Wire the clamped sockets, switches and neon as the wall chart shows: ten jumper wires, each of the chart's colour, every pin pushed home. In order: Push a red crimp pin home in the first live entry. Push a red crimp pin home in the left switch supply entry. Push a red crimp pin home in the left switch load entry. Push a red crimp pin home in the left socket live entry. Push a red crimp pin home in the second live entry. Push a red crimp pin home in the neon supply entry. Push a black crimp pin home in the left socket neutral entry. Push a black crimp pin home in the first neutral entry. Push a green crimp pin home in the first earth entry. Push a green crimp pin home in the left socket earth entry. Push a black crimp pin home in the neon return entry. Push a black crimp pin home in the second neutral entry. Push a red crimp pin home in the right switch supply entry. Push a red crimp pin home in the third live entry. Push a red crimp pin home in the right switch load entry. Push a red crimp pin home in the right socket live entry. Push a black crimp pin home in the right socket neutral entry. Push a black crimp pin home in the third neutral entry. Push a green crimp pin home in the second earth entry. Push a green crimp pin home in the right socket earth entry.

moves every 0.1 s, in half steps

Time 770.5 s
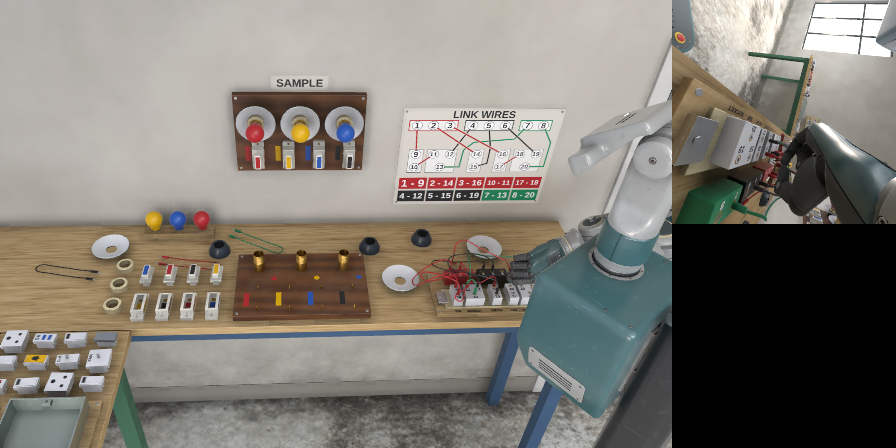C538 R617743513430556545446501416000t517538607i519553609m507545562r490543556l478542551e719664483

hold
hold
hold
hold
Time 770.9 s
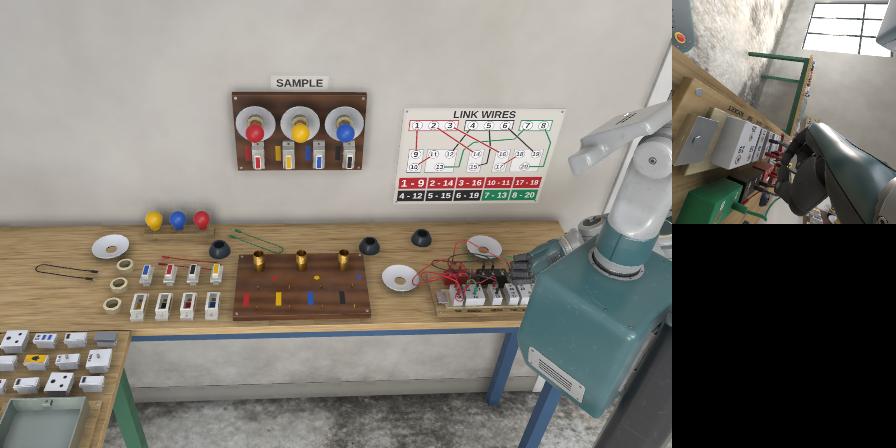C538 R617743513430556545446501416000t517538607i519553609m507545562r490543556l478542551e719664483

R500500497504500507500e500496500
R501502496509498517500
R504504493511498523500e500506500
R507506493516500527500e497506503
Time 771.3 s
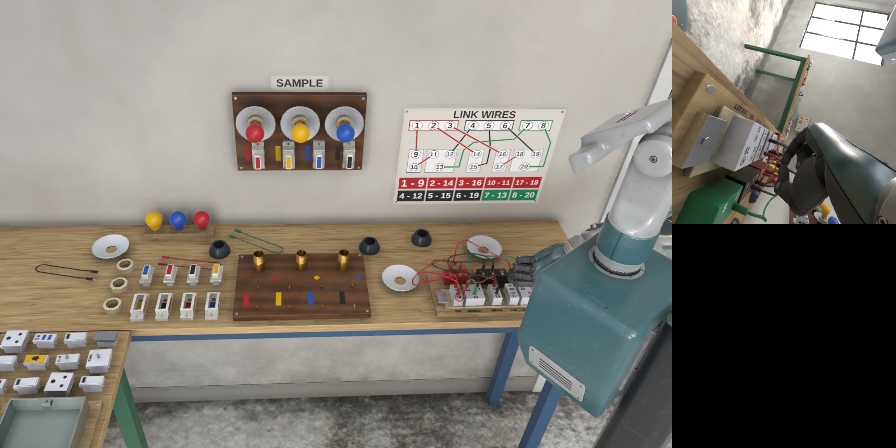C538 R617743512424544547447499415000t517538607i519553609m507545562r490543556l478542551e719665483

R507510493517500528500e493510510
R504510496519500530500e485512524
R503510494516500524500e482504533
R503510497511500517500e479498536
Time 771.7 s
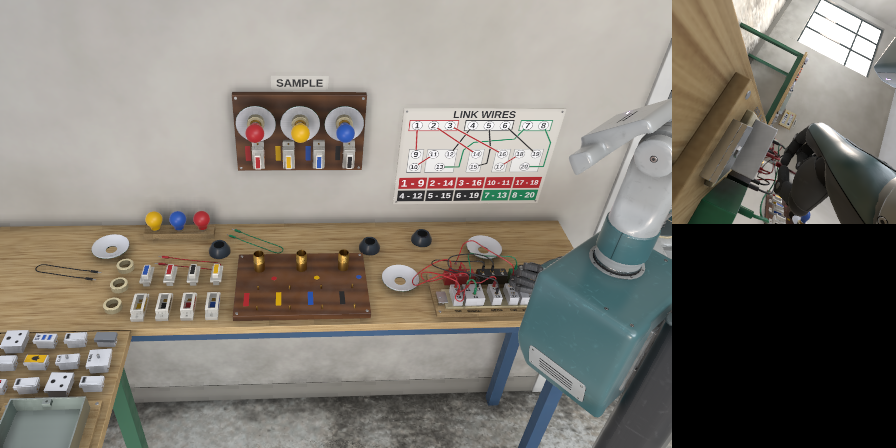C538 R618744512418523552447498416000t517538607i519553609m507545562r490543556l478542551e717666487

R501510499507500510500e480500531
R500510500504502507500e483500526
Re490500516
hold
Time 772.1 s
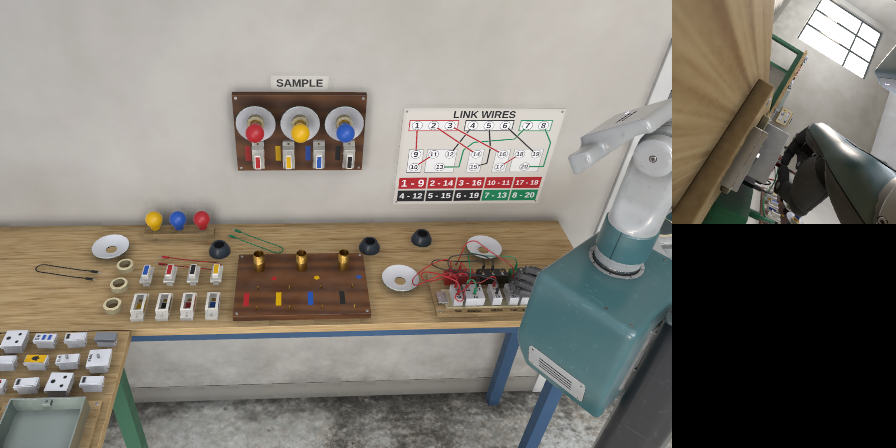C538 R618746512417518553446498416000t517538607i519553609m507545562r490543556l478542551e714666492

hold
hold
hold
hold
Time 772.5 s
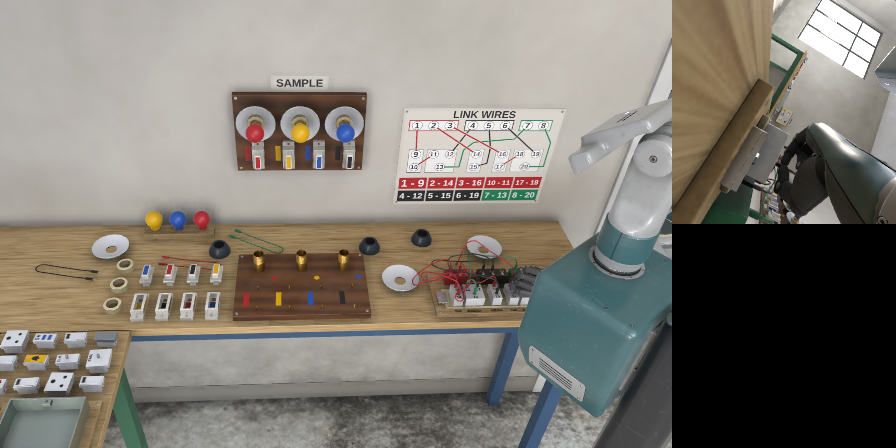C538 R618746512417518553446498416000t517538607i519553609m507545562r490543556l478542551e714666492

hold
R499502496
R500504494
R501508496
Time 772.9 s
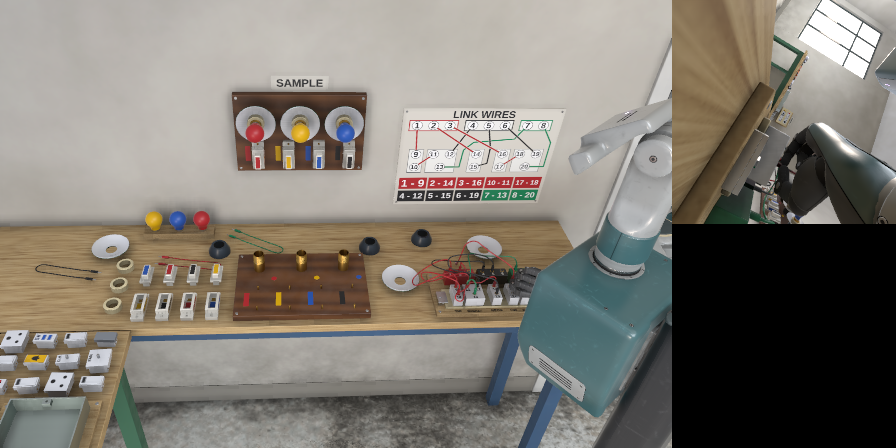C538 R618746512417518553446498416000t517538607i519553609m507545562r490543556l478542551e713666493

R500510497
hold
Rt502516490i504484489
Rt502519488i504482486
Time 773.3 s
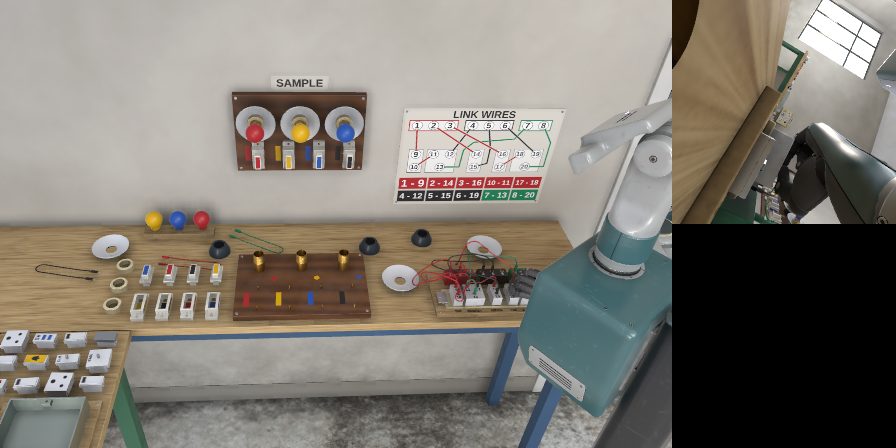C538 R618747512417518553446498416000t517538607i519553609m507545562r490543556l478542551e712667494

Rt503521485i505480483
Rt504525482i506477480
R500504497t505527479i507475477
R500506497t505528478i507474476
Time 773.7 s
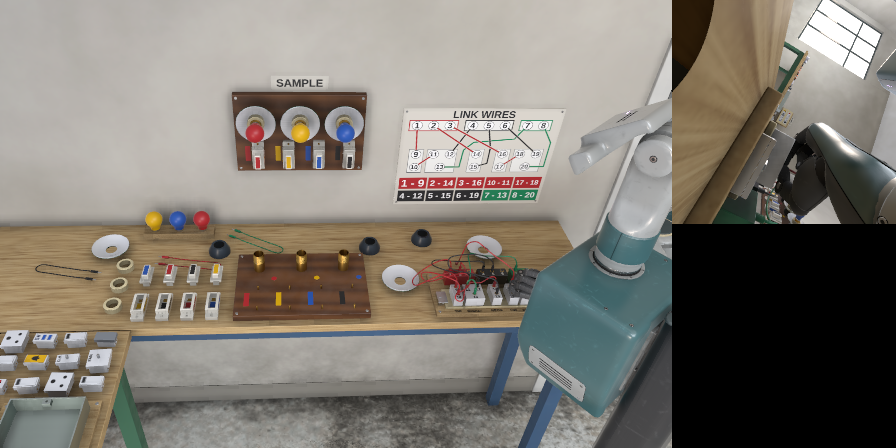C538 R618748512417518553446498416000t516539607i519553609m507545562r490543556l478542551e712667494

R500506497
R500506497
hold
hold
hold
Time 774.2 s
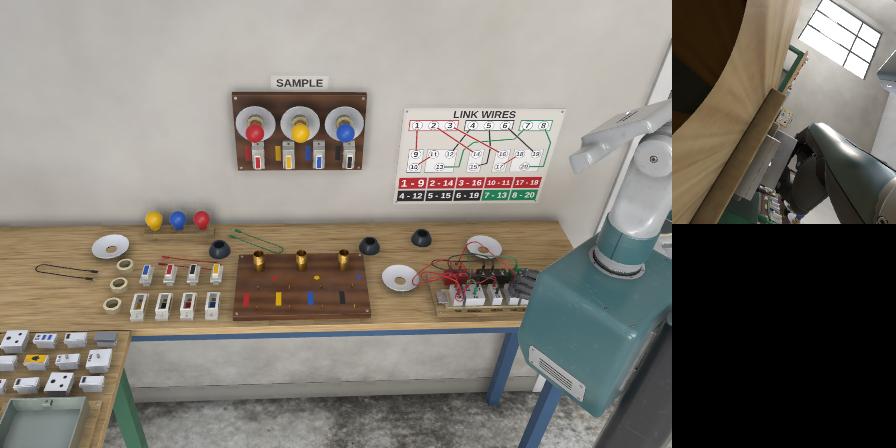C538 R618748512417518553446498416000t516539607i519553609m507545562r490543556l478542551e711667495

R500502497t505525480i506476478m500499501r500500501l500500501
R500500497497498497500t503515489i503486488m499499505r500499502l501499503
R499498496491498489500t502502497i501500496m499498508r500499505l501498506
R499494499484498479500t501496500i499506499m500500506r500498505l501498507e522488472
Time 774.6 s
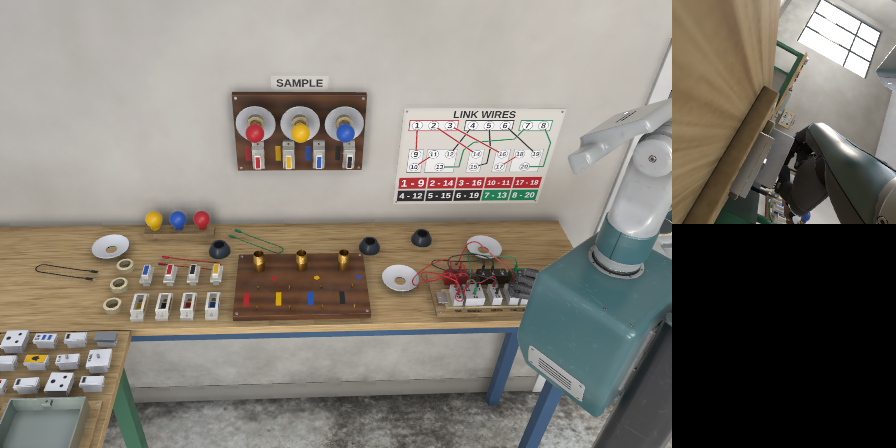C538 R618748512418525551447498415000t517539606i519555608m506543568r490542560l479540555e713666494

R500490497477500466500t501496500i499506499m500501505
R499486499473498456500t501496500i499505500m500501504r500500502l500499503
R497488503470498454500t500498500i499501500m500500502r500500502
R496490504470500456500i500499500m500500502
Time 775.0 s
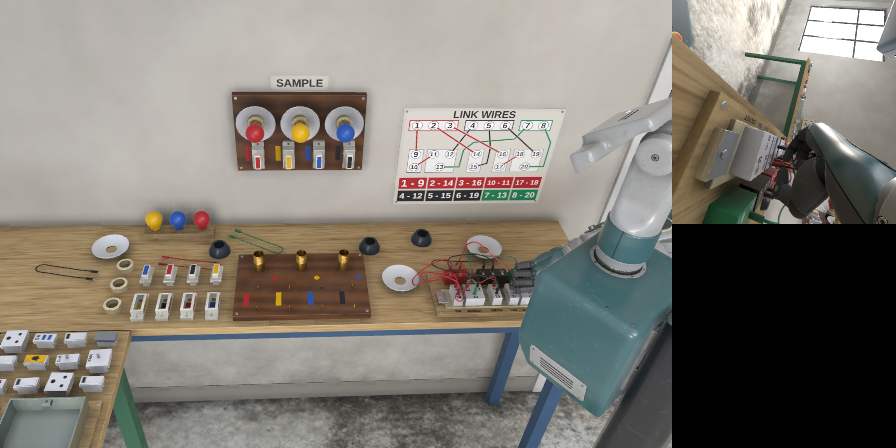C538 R619747512430557542447497415002t518535606i518560608m506544572r490541563l479539559e717662487

R496490504470500456500t500501500r500500502
R494490503470498456500t500501500i500499500m500500501r500500502
R494492500470498456500m500499501
R494494500470498454500r500499501
